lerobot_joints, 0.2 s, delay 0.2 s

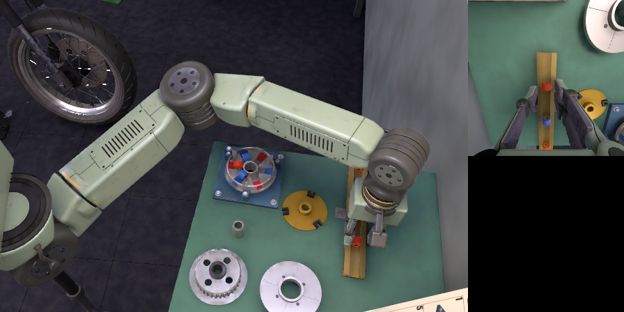R joints -38 105 84 81 76 98 66, 797 -43 917, 0 0 -100, -94 35 0, 30. Torso joints 595. Base. Camera 509 -369 1694, 9 57 -82, 99 -17 -1
{"j1.pos": -37.6, "j2.pos": 104.6, "j3.pos": 84.5, "j4.pos": 81.0, "j5.pos": 76.1, "j6.pos": 97.7, "j7.pos": 65.6, "grip.pos": 25, "t1.pos": 594.6, "forward.pos": 0.0, "left.pos": 0.0, "turn_left.pos": 0.0}

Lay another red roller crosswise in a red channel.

{"j1.pos": -38.0, "j2.pos": 104.0, "j3.pos": 84.9, "j4.pos": 81.9, "j5.pos": 76.6, "j6.pos": 96.9, "j7.pos": 65.2, "grip.pos": 25, "t1.pos": 594.6, "forward.pos": -0.1, "left.pos": 0.1, "turn_left.pos": 0.0}
